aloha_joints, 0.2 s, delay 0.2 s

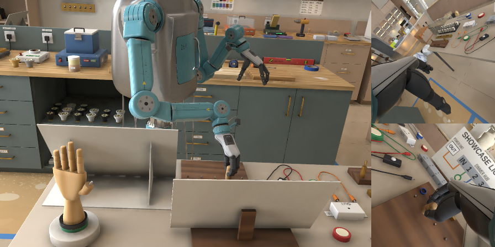R joints 13 25 -41 96 -11 -88 90, 410 -253 47, 0 0 -100, 65 -76 0, 14, tips 15 30 124, 24 60 126, 6 59 125. L joints 10 6 -15 141 -3 -112 15, 370 176 278, 0 0 -100, -100 0 0, 96, tips 15 12 123, 21 -106 124, 4 -106 125. Torso joints 449. Base. Camera 645 -1321 686, -33 86 -39, 92 38 5
[0.181, 0.104, -0.270, 2.463, -0.045, -1.949, 0.269, 1.00, 0.015, 0.012, 0.123, 0.021, -0.106, 0.124, 0.004, -0.106, 0.125, 0.233, 0.440, -0.722, 1.678, -0.188, -1.530, 1.579, 0.15, 0.015, 0.030, 0.124, 0.024, 0.060, 0.126, 0.006, 0.059, 0.125, 0.449, 0.000, 0.000, 0.000]

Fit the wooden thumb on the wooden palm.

[0.183, 0.104, -0.270, 2.464, -0.045, -1.951, 0.269, 1.00, 0.015, 0.012, 0.123, 0.021, -0.106, 0.124, 0.004, -0.106, 0.125, 0.250, 0.488, -0.702, 1.787, -0.129, -1.642, 1.541, 0.01, 0.016, 0.040, 0.122, 0.023, 0.055, 0.124, 0.006, 0.056, 0.124, 0.449, 0.000, 0.000, 0.000]
